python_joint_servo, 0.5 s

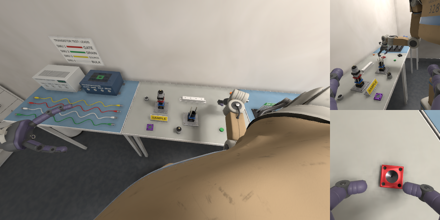R joints -2 7 42 100 21 -75 94, 259 -631 40, 20 -45 -87, -92 -40 0, 48, tips 0 -33 130, 0 32 131. L joints 58 44 -50 73 -79 58 100, 376 159 332, -23 -97 -7, -96 23 -12, 126, tips 0 75 146, 0 -74 147. Torso joints 637. Base. Camera 78 -36 646, 50 -29 -81, -50 -87 0
right.servo_j([-0.042, 0.116, 0.736, 1.749, 0.374, -1.310, 1.640])
right.gripper.move(0.048)
right.move_thumb(0.000, -0.033, 0.130)
right.move_index(0.000, 0.032, 0.131)
left.servo_j([1.011, 0.764, -0.876, 1.277, -1.381, 1.013, 1.754])
left.gripper.move(0.126)
left.move_thumb(0.000, 0.075, 0.146)
left.move_index(0.000, -0.074, 0.147)
torso.move(0.637)
base.move(0.000, 0.000, 0.000)

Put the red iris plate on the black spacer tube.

right.servo_j([-0.006, 0.135, 0.794, 1.610, 0.313, -1.204, 1.688])
right.gripper.move(0.049)
right.move_index(0.000, 0.033, 0.130)
left.servo_j([1.011, 0.764, -0.875, 1.278, -1.382, 1.013, 1.755])
